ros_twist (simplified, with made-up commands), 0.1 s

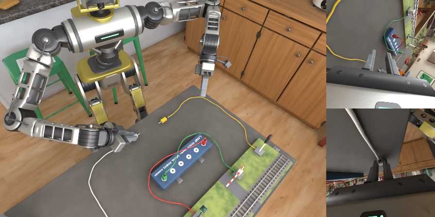R 412 -67 17, -9 73 -68, -99 -12 0, 13. L 430 251 125, 54 -44 -72, 55 -46 70, 28. Base. Camera 868 -216 780, -53 34 -78, 50 86 3

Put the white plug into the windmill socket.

right_twist: {linear: {x: 0.000, y: 0.003, z: 0.028}, angular: {x: -0.01, y: -0.08, z: 0.04}}
right_gripper: {position: 0.000}
left_twist: {linear: {x: 0.000, y: 0.000, z: 0.000}, angular: {x: 0.00, y: 0.00, z: 0.00}}
left_gripper: {position: 0.028}
cmd_vel: {linear: {x: 0.000, y: 0.000}, angular: {z: 0.00}}
